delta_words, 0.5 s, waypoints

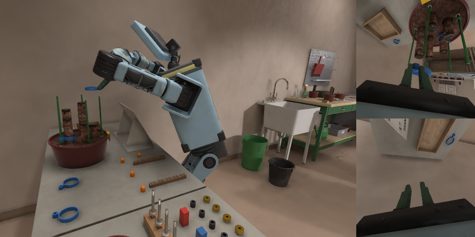R -488 94 1544, -52 77 37, -59 0 -81, 24. L -437 128 1130, -71 71 7, -10 -1 -99, 17. Base. Camera 1301, 1 25 97, 100 -4 0

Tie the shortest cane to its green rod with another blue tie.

R right 0 L left 6 down 21 away 26 ccw 7 close 17 B500500500
